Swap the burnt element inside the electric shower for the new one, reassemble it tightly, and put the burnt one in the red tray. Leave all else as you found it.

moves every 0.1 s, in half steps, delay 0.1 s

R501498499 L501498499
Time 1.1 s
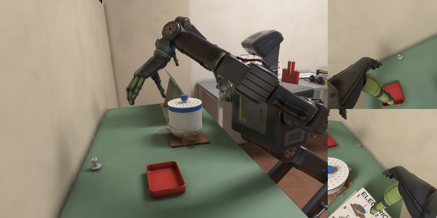C518 R501535537501600500407501464096t515488623i521606624m504606625r487607622l472604602e568528591 L482548433501600500594499535096t515512623i521394624m504394625r487393622l472396602e558534397

R501494499 L501494499
R501486499e500488500 L501486499e500488500
R503474497e500476503 L501474499e500476500
R503462497e500466503 L503464497e500464500
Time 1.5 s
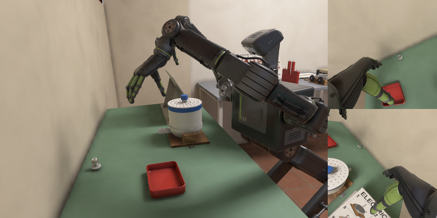C518 R501532537501600500407501464096t515488623i521606624m504606625r487607622l472604602e568525591 L482545433501600500594499535096t515512623i521394624m504394625r487393622l472396602e558531397

R501454499e499460499 L503456497e500458503
R501448499e500454497 L501448499e501454507
R503450497e500454497 L501448499e500454506
R503456497e500460500 L501456499e499458501
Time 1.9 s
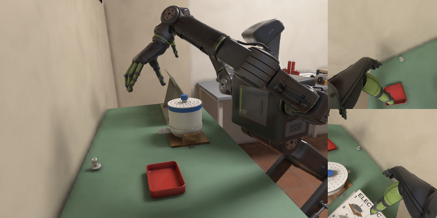C518 R501522537501600500407501464096t515488623i521606624m504606625r487607622l472604602e568515590 L482535433501600500594499535096t515512623i521394624m504394625r487393622l472396602e558521397

R501454499e500458500 L501456499e500458503
R501456499e500460500 L503458497e500460500
R501458499e499462501 L503458497e500460500
R503458497e499462501 L503458497e500460500
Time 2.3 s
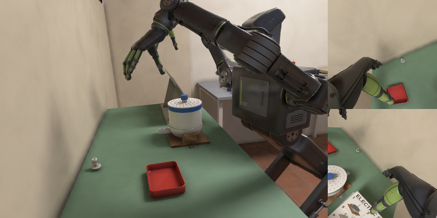C518 R501513537501600500407501464096t515488623i521606624m504606625r487607622l472604602e568506590 L482526433501600500594499535096t515512623i521394624m504394625r487393622l472396602e558512397

R503456497e500460500 L503456500e500458503
R501460499e500462503 L503460500e500460500
R503458500e500462503 L501460499e500460500
R504456499e501460501 L503458497e500460500
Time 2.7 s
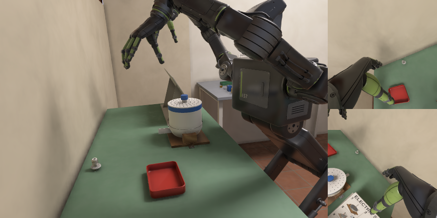C518 R501504537501600500407501464096t515488623i521606624m504606625r487607622l472604602e568497590 L482517433501600500594499535096t515512623i521394624m504394625r487393622l472396602e558503397

R503456497e500460500 L504456499e500460500
R503458497e499460501 L503456497e499458501
R504458499e500460503 L503458497e500458500
R503464500e500464506 L503464500e499462496
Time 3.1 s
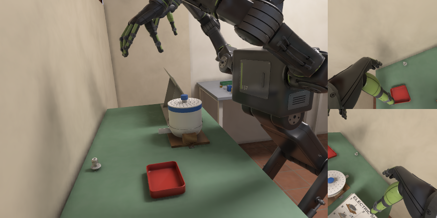C518 R501495537501600500407501464096t515488623i521606624m504606625r487607622l472604602e568488590 L482508433501600500594499535096t515512623i521394624m504394625r487393622l472396602e558494397

R503474500e498474507 L503476500e499472496
L503488497
R503496497
hold
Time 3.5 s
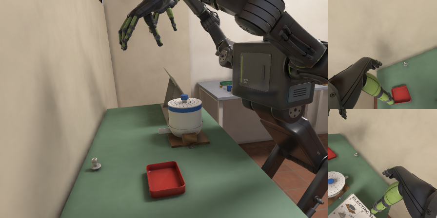C518 R501492537501600500407501464096t515488623i521606624m504606625r487607622l472604602e568484591 L482505433501600500594499535096t515512623i521394624m504394625r487393622l472396602e558491396

hold
hold
L503496500
B496498493
B487493480
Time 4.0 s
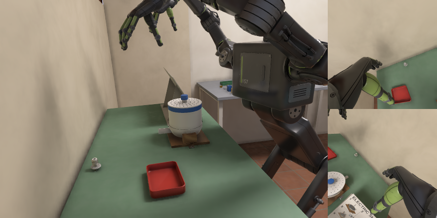C518 R501492537501600500407501464096t515488623i521606624m504606625r487607622l472604602e569484592 L482505433501600500594499535096t515512623i521394624m504394625r487393622l472396602e558490397

B477488464
B468484449
B461481439
B457480433
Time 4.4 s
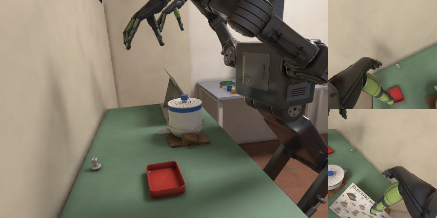C518 R517492559501600501403501476096t515488623i521606624m504606625r487607622l472604602e596485607 L485505458501600500597499523096t515512623i521394624m504394625r487393622l472396602e557490416

B457480432
B460481436
B464483443
B472486455
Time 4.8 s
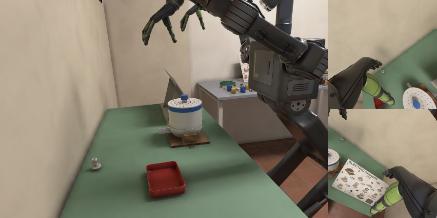C518 R550492591501600500400501496096t515488623i521606624m504606625r487607622l472604602e634484621 L499505498500600499600500503096t515512623i521394624m504394625r487393622l472396602e559491441

B482491471
B492496487
hold
hold
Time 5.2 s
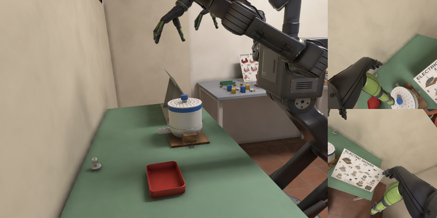C518 R564491600500600500400500503096t515488623i521606624m504606625r487607622l472604602e645484623 L506504511500600499600500496096t515512623i521394624m504394625r487393622l472396602e561491448

hold
hold
hold
hold
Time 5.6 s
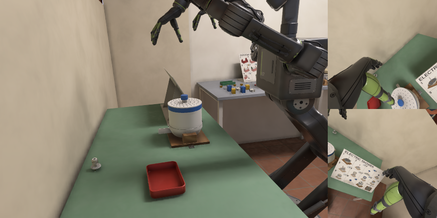C518 R562492600501600500400501503096t515488623i521606624m504606625r487607622l472604602e645484623 L504505511501600500600499496096t515512623i521394624m504394625r487393622l472396602e561490448

hold
hold
hold
hold
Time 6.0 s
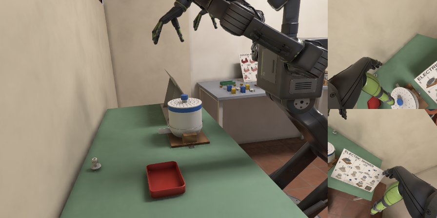C518 R562492600501600500400501503096t515488623i521606624m504606625r487607622l472604602e645484623 L504505511501600500600499496096t515512623i521394624m504394625r487393622l472396602e561490448

Rr500499500
Ri501500500m501500500r500482501l500495503
Ri502500500r501452490l503467506
Rm502500500r502437461l507440489
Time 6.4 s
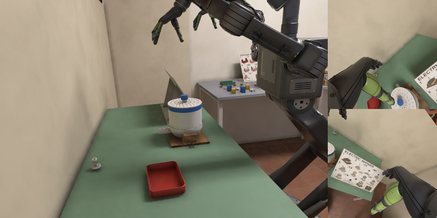C518 R563492600501600500400501503096t515488623i522606624m504606625r488596623l472601604e645484623 L505505511501600500600499496096t515512623i521394624m504394625r487393622l472396602e561490448

Ri502500500r502456449l507442460
Rr501482459l502470454
Rr501497483l500494469
Rr501499496l501501489
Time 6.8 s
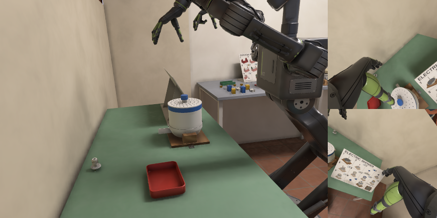C518 R562492600501600500400501503096t515488623i524605624m506606625r489540572l478538566e645484623 L504505511501600500600499496096t515512623i521394624m504394625r487393622l472396602e561490448

Rr500500496l501500496
Rr500501496 Lr500501500
Rr500500498 Li501500500m501500500r500518501l500505503
Rr500500499 Li502500500r501547490l503533506
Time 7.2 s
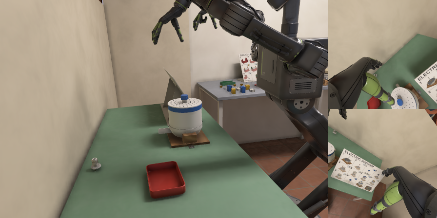C518 R562492600501600500400501503096t515488623i524605624m506606625r490540567l479539560e645484623 L504505511501600500600499496096t515512623i521394624m504394625r487394622l472396602e561490448

Lm502500500r502563461l507560489
Li502500500r502545449l507558460
Lr501518457l502530454
Lr501502480l501506469
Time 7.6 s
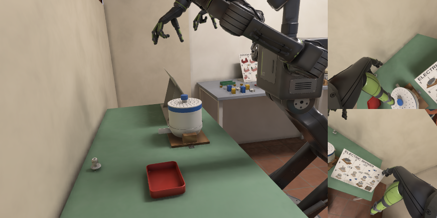C518 R562492600501600500400501503096t515488623i524605624m506606625r490540567l479539560e645484623 L504505511501600500600499496096t515512623i523395624m506394625r489459579l478462580e561490448

Ll501499491
Lr500500498l501500498
R503500497 Ll501500498
R500504497497498500500 Lr500500499
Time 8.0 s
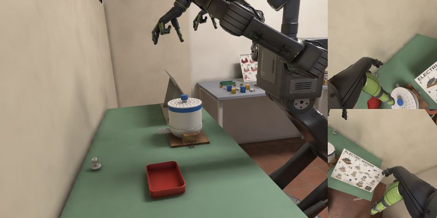C518 R562492600501600500400501503096t515488623i524605624m506606625r490540567l479539560e645484623 L504505511501600500600499496096t515512623i524395624m506394625r490460567l479461562e561490448

R496508498493498501500
R493514498491496503500e503514509 Ll500500499
R490522498487494504500e505518512
R489528497484492504500e504526516
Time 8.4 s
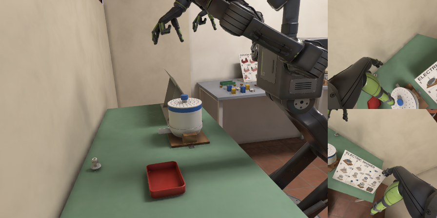C518 R561495600500600495400500500096t515488623i524605624m506606625r490540567l479539560e645487625 L504505511501600500600499496096t515512623i524395624m506394625r490460566l479461560e561490448

R486532494480492505500e502532520
R482538489477490505500e499538523
R479542484473490506500e498542524
R478546479469490507500e496548525
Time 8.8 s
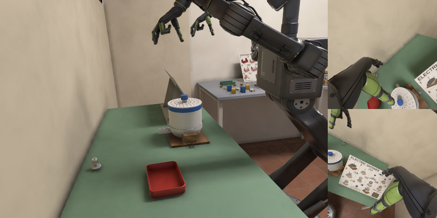C518 R557503598498598478400497494096t515488623i524605624m506606625r490540567l479539560e645495630 L505505511501600500600499496096t515512623i524395624m506394625r490460566l479461560e561490448

R477546475467488509500e496552525
R476546468464488509500e491558525
R477544464464488509500e486562524
R479542462464488509500e484562521
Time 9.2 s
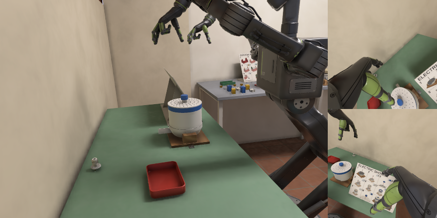C518 R551513591496588453402488487096t515488623i524605624m506606625r490540567l479539560e643507635 L504505511501600500600499496096t515512623i524395624m506394625r490460566l479461560e561490448

R480538464466488507500e482562519
R481532465469488507500e477562516
R483526470474488508500e477560513 L503498497
R484522474483488508500e471554510
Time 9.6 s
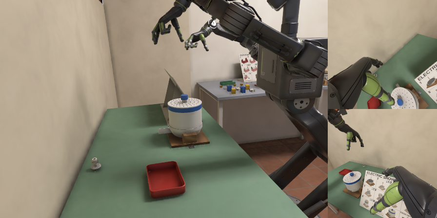C518 R547521583497574432404479482096t515488623i524605624m506606625r490540567l479539560e639520639 L504505511501600500600499496096t515512623i524395624m506394625r490460566l479461560e561490448

R485518475488486508500e469542507
R487514480494486508500e469532505
R488512478498484507500e463530502
R487512474503482509500e457526501
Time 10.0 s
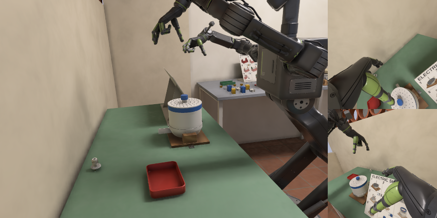C518 R543525578500568427408472473096t515488623i524605624m506606625r490540567l479539560e631529640 L504505511501600500600499496096t515512623i524395624m506394625r490460566l479461560e561490448

R486510470505482509500e455516498 Le500496503
R486508464507480507500e453506497 Le501500504
R486504458511478509500e446502495
R486502456512478510500e446492492 Le501498504
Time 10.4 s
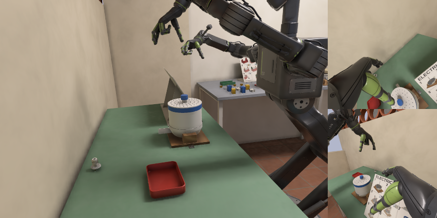C518 R540528571507571430414468459096t515488623i524605624m506606625r490540567l479539560e621531639 L504505511501600500600499496096t515512623i524395624m506394625r490460566l479461560e561490448

R487504457515480510500e452486490
R490502457517480509500e455480490 Le500498503
R490502460519480509500e458470487
R493498466521482511500e459464486
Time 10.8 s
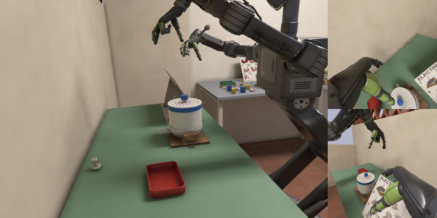C518 R537529563512579440425468442096t515488623i524605624m506606625r490540567l479539560e611526636 L504505511501600500600499496096t515512623i524395624m506394625r490460566l479461560e561490448

R494496470521484511500e465466486
R494498473522484509500e469458485
R494498479524486508500e474454483
R495494486525490509500e482452484
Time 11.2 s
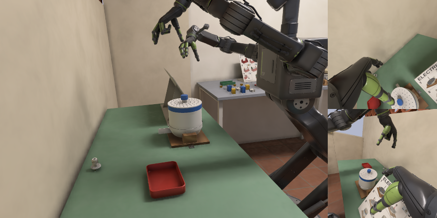C518 R535530558513589456435474428096t515488623i524605624m506606625r490540567l479539560e604517633 L505505511501600500600499496096t515512623i524395624m506394625r490460566l479461560e561490448

R495494491525492509500e488452484
R496494496522492509500e491454484
R497492500522492509500e493456484
R498490504521494508500e496458484
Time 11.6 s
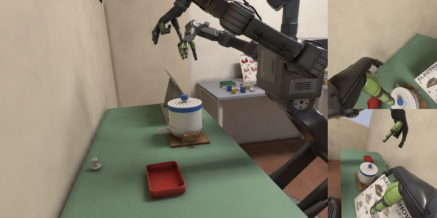C518 R534529557509596473442483420096t515488623i524605624m506606625r490540567l479539560e602507630 L505505511501600500600499496096t515512623i524395624m506394625r490460566l479461560e561490448

R498490507521496508500e502460485
R497490508520498506500e503464486
R498488510518498505500e503466486
R498488510515500505500e505468487
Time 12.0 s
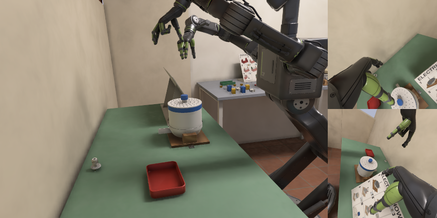C518 R532528560504599488445492417096t515488623i524605624m506606625r490540567l479539560e603499626 L505505511501600500600499496096t515512623i524395624m506394625r490460566l479461560e561490448

R501490510513500505500e507474490
R503490509511500503500e506480492
R501490507508500503500e503484492
R501492504507500502500e503488494
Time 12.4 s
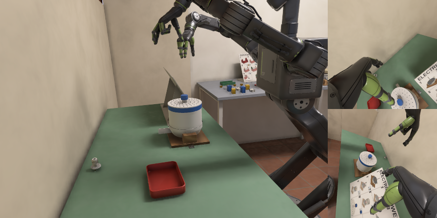C518 R532526563501600497445498416096t515488623i524605624m506606625r490540567l479539560e605494625 L505505511501600500600499496096t515512623i524395624m506394625r490460566l479461560e561490448

R501494501504500502500e502492496
hold
hold
hold
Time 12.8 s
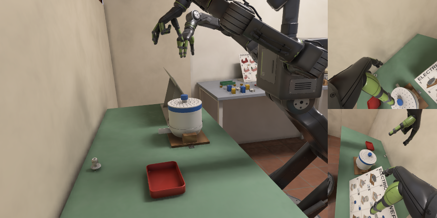C518 R532525564500600500445500416096t515488623i524605624m506606625r490540567l479539560e605493624 L505505511501600500600499496096t515512623i524395624m506394625r490460566l479461560e561490448

hold
hold
R504496496
hold
R504496496
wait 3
L503498500
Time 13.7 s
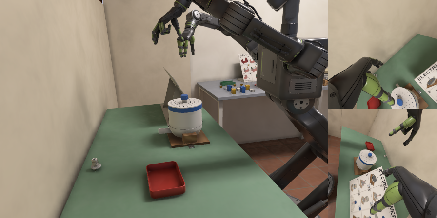C518 R532525564500600500445500416096t515488623i524605624m506606625r490540567l479539560e605493624 L505505511501600500600499496096t515512623i524395624m506394625r490460566l479461560e561490448

L504500502504500499500
L505502506509500497500
L507504510514498495500e497502494
L511506517519498494500e499500493
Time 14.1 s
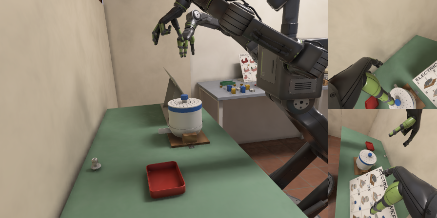C518 R532525564500600499445500416096t515488623i524605624m506606625r490540567l479539560e605493624 L505506513503600506600497497096t515512623i524395624m506394625r490460566l479461560e561490447

L512506522523498492500e500500492
L515506525527496488500e500502489
L517504528532494484500e501500486
L523504531536494480500e501500483
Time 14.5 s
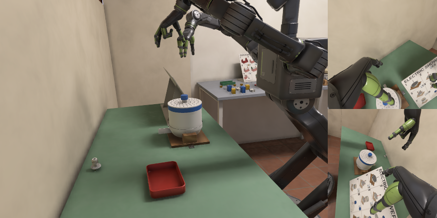C518 R532525564500600499445500416096t515488623i524605624m506606625r490540567l479539560e605493624 L508507520511596526599489498096t515512623i524395624m506394625r490460566l479461560e561490444

L526502533540490476500e501502480
L527498535545488472500e501502480
L531494536548486466500e502502479
L531486534550482459500e502504476
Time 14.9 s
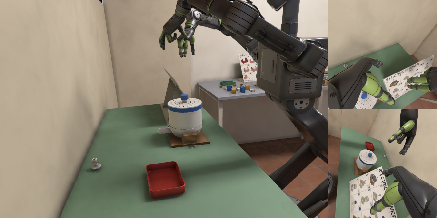C518 R532525564500600499445500416096t515488623i524605624m506606625r490540567l479539560e605493624 L514507530526578557595468500096t515512623i524395624m506394625r490460566l479461560e562491439

L530480532551478452500e501504477
L527474529554474447500e502504473
L523466525556472440500e505504470
L518456519556470434500e505504470
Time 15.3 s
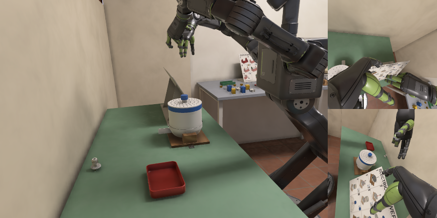C518 R532525564500600499445500416096t515488623i524605624m506606625r490540567l479539560e605493624 L520500538535535587575434497096t515512623i524395624m506394625r490460566l479461560e563491433

L511450512556468428500e505504470
L503444506558466421500e505504470
L492440497558466419500e507504472
L482438489557468414500e508502476
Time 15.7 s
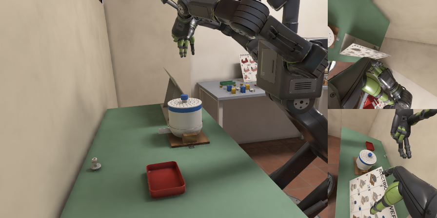C518 R532525564500600499445500416096t515488623i524605624m506606625r490540567l479539560e605493624 L519486541513478597530408475096t515512623i524395624m506394625r490460566l479461560e564491427

L475438485555468413500e508502479
L467442479556468410500e508500482
L461450473556470410500e508498482
L457462466556470407500e508498485
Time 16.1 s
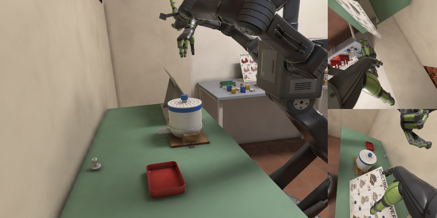C518 R532525564500600499445500416096t515488623i524605624m506606625r490540567l479539560e605493624 L509473536463447577480424438096t515512623i524395624m506394625r490460566l479461560e567491423

L456476462553472407500e509496486
L453494459551470406500
L458510457549470408500
L462528456546470408500
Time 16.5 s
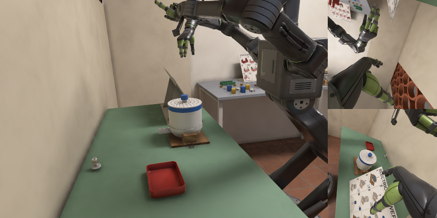C518 R532525564500600499445500416096t515488623i524605624m506606625r490540567l479539560e605493624 L497472526416468544462477410096t515512623i524395624m506394625r490460566l479461560e569489420

L469542455541470409500e509494489
L478556455539470412500e509496489
L487570454534470413500e509496489
L497576456530468418500e509496489
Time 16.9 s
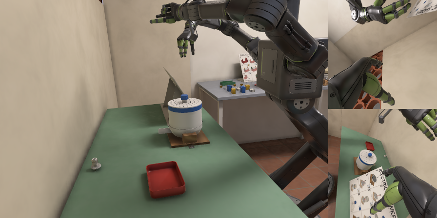C518 R532525564500600500445500416096t515488623i524605624m506606625r490540567l479539560e605493624 L491487516404521520486525404096t515512623i524395624m506394625r490460566l479461560e571488417

L507580455525468422500e509496492
L516580458521468426500e509496492
L524578458517470430500e507496493
L530572461514472435500e507496493
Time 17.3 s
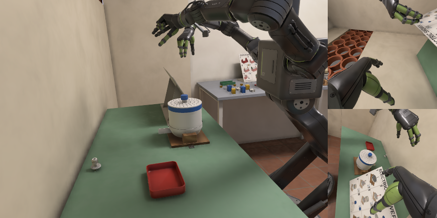C518 R532525564500600499445500416096t515488623i524605624m506606625r490540567l479539560e605493624 L495507506427569507528538412096t515512623i524395624m506394625r490460566l479461560e573488415

L535568464511474441500e507496493
L539560466506476445500e504498493
L541554467505478449500e504500493
L542548472502482455500e503500494
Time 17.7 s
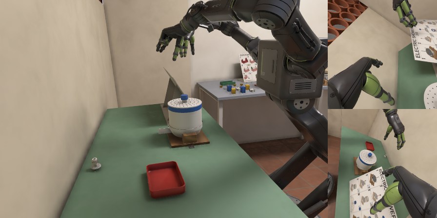C518 R532525564500600500445500416096t515488623i524605624m506606625r490540567l479539560e605493624 L504522499461592501557525422096t515512623i524395624m506394625r490460566l479461560e575487413

L540538476501486460500e504500496
L538530479503488465500e504500496
L533524483501488469500e502500496
L529518487499490476500e499500499
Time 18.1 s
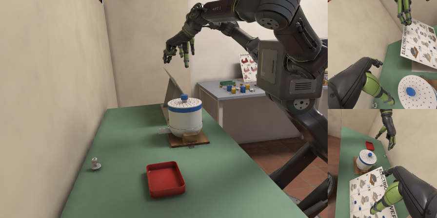C518 R532525564500600500445500416096t515488623i524605624m506606625r490540567l479539560e605493624 L513530494488599500570509429096t515512623i524395624m506394625r490460566l479461560e576487411

L524516488501494480500e501500499
L519510491501496486500
L513504493499498490500
L509500497500498494500
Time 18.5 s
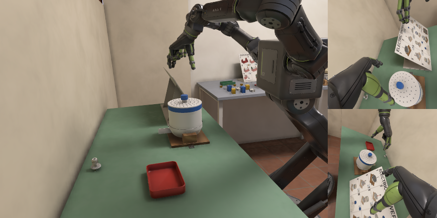C518 R532525564500600500445500416096t515488623i524605624m506606625r490540567l479539560e605493624 L518532493499600500573500431096t515512623i524395624m506394625r490460566l479461560e576487411

hold
L503498497
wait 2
L501498499
hold
L503498497
L503496497
hold
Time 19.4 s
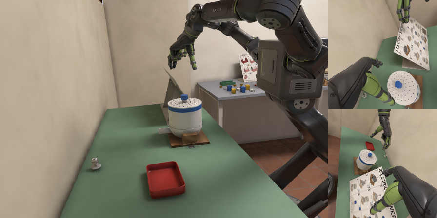C518 R532525564500600500445500416096t515488623i524605624m506606625r490540567l479539560e605493624 L518532493500600500573500432096t515512623i524395624m506394625r490460566l479461560e576487410

hold
hold
R501508499501508501500t500510501i500486501m500489500e500510506 L503506497500534500500t500490501i500514501m500511500
R501520499500516500500t500512501i500485501m500488500e502518511 L503512497499566501500t500488501i500515501m500512500
R500526497500520500500t500513501i500487500m500488500e505516512 L500516497500576500500t500487501i500513500m500512500
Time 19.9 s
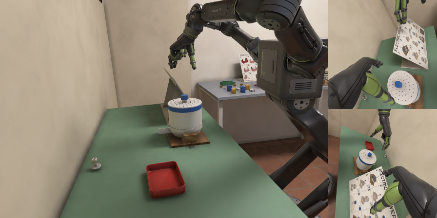C518 R532527564500600500442500419091t515493624i524597626m506601625r490540567l479539560e605495625 L518533493500600500560500420091t515507624i524403626m506400625r490460566l479461560e573493409

R503524497500520500500t500512500i500489500m500488500 L501514499500578500500t500488500i500511500m500512500
R504524499500520500500t500513500i500488500m500488500 L501514499500580500500t500487500i500512500m500512500
R504524499500518500500t500512500i500488500m500488500e503516509 L501514499500580500500t500488500i500512500m500512500
R503528500500514500500t500511500i500488500m500488500 L503514500499580501500t500488500i500511500m500512500
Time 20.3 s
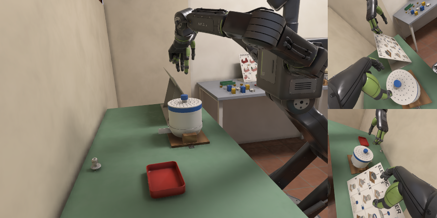C518 R532533564500600500430500428059t515509624i524581626m506585625r490540567l479539560e607497627 L518537492501600500505500400059t515491624i524419626m506415625r490460566l479461560e564504414

R501530499500510500500t500511500i500495500m500488500 L503514500499578501500t500490500i500505500m500511500e464522561
R501534499500506500500t500510500i500495500m500495500 L501514499500578500500t500497500i500504500m500505500e466516570
R503536497t500502500i500497500m500495500 L503516497500578500500t500498500m500503500e469514575
R503536500t500503500m500497500 L503518497499574501500t500499500i500503500m500502500
